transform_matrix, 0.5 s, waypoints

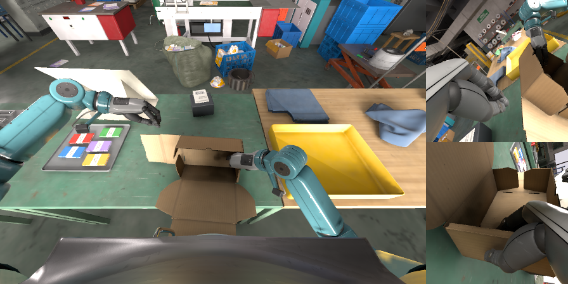R 389 -99 875, 42 -7 -90, 18 98 1, 4, tips 14 37 123, 22 55 124, 4 56 121. L 474 205 1007, 8 -42 -91, -16 89 -42, 0, tips 13 -49 122, 21 -53 126, 4 -52 125. Base. Head 0 54. Camera 132 1 1378, 58 0 -81, 0 -100 0
right matrix: -0.889 0.182 0.421 0.389 0.168 0.983 -0.071 -0.099 -0.427 0.007 -0.904 0.875; gripper: 0.004; thumb: 0.014 0.037 0.123; index: 0.022 0.055 0.124; middle: 0.004 0.056 0.121
left matrix: -0.984 -0.162 0.077 0.474 -0.180 0.891 -0.417 0.205 -0.001 -0.424 -0.906 1.007; gripper: 0.000; thumb: 0.013 -0.049 0.122; index: 0.021 -0.053 0.126; middle: 0.004 -0.052 0.125
base: 0.000 0.000 0.000
head: 0.002 0.950

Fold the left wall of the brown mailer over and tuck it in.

right matrix: -0.983 0.104 0.148 0.411 0.104 0.995 -0.005 -0.100 -0.148 0.011 -0.989 0.873; gripper: 0.000; thumb: 0.017 0.058 0.114; index: 0.020 0.043 0.119; middle: 0.005 0.048 0.117
left matrix: -0.995 -0.097 0.038 0.509 -0.104 0.935 -0.340 0.180 -0.002 -0.342 -0.940 0.999; thumb: 0.018 -0.066 0.114; index: 0.019 -0.037 0.118; middle: 0.005 -0.044 0.121
head: -0.001 0.949
